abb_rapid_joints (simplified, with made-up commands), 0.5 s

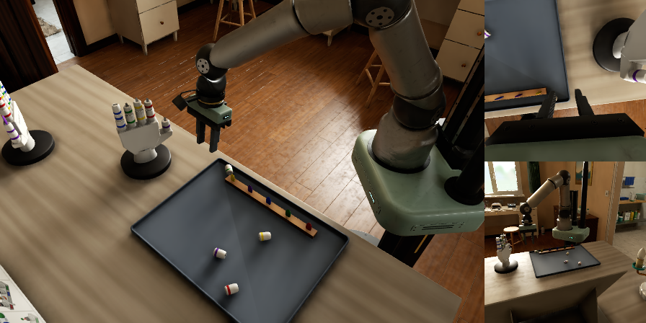R joints -30 34 -46 105 42 51 101, 561 -19 109, 12 11 -99, 67 -74 0, 38. Torso joints 528. Base. Camera 531 683 743, -6 -70 -71, -100 8 1
MoveAbsJ [-30.2,34.4,-46.4,105.4,42.0,51.3,100.9], v10, fine, tool0;
g_MoveTo 37.6;
Set_torso [528.0];
Set_base [0.0,0.0,0.0];

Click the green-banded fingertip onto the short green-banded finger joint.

MoveAbsJ [-36.2,37.7,-47.7,112.6,38.1,46.8,103.4], v200, fine, tool0;
Set_base [-0.1,0.1,0.0];
